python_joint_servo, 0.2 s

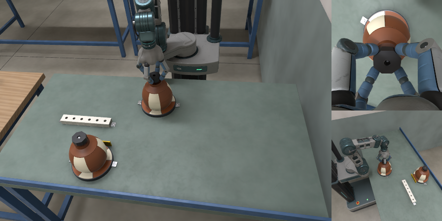R joints 50 -58 -18 128 -2 70 -69, 398 -93 1040, 0 1 -100, 20 98 1, 50, tips 0 -34 157, 35 0 157, 0 35 157, -34 0 157. Torso joints 593. Base. Camera 1253 164 1785, -65 -17 -74, -16 98 -9
arm.servo_j([0.878, -1.007, -0.314, 2.233, -0.027, 1.221, -1.211])
arm.gripper.move(0.050)
arm.move_thumb(0.000, -0.034, 0.157)
arm.move_index(0.035, 0.000, 0.157)
arm.move_middle(0.000, 0.035, 0.157)
arm.move_ring(-0.034, 0.000, 0.157)
torso.move(0.593)
base.move(0.000, 0.000, 0.000)

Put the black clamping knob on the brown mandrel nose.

arm.servo_j([0.821, -0.926, -0.351, 2.270, -0.021, 1.217, -0.752])
arm.gripper.move(0.035)
arm.move_thumb(0.000, -0.019, 0.151)
arm.move_index(0.012, 0.000, 0.148)
arm.move_middle(0.001, 0.011, 0.147)
arm.move_ring(-0.013, 0.000, 0.149)
